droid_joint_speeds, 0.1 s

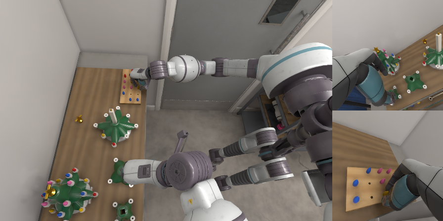R joints 20 41 -4 114 13 -92 56, 608 -467 53, 0 0 -100, 74 -67 0, 7, tips 22 38 153, 24 78 155, 9 54 93. L joints 117 47 -96 124 63 -78 77, 621 83 336, 0 0 -100, -100 9 0, 35, tips 22 -20 153, 22 -96 154, 8 -55 93. Torso joints 540. Base. Camera 614 178 995, -14 -44 -88, -99 12 10

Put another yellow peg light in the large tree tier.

[0.00, 0.00, 0.00, 0.00, 0.00, 0.00, 0.00, 0.99, 0.000, 0.000, 0.000, 0.000, 0.000, 0.000, 0.000, 0.000, 0.000, 0.00, 0.00, 0.00, 0.00, 0.00, 0.00, 0.00, 0.70, 0.000, 0.000, 0.000, 0.000, 0.000, 0.000, 0.000, 0.000, 0.000, 0.000, 0.000, 0.000, 0.00]
